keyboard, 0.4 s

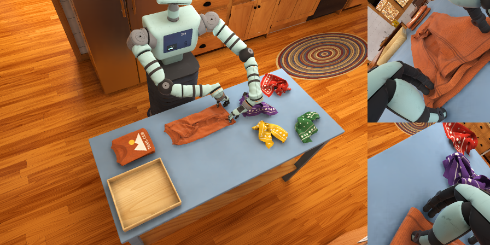R 280 1242 994, -12 99 -4, 93 12 35, 34, tips 12 16 105, 18 63 105, 4 63 106. L 346 1242 886, -11 99 -6, 86 12 50, 34, tips 13 -16 104, 18 -63 105, 4 -63 106. Base. Camera 2098, 2 82 57, 100 -3 0

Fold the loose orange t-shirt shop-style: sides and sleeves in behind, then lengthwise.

R> f3 L> a1 f3
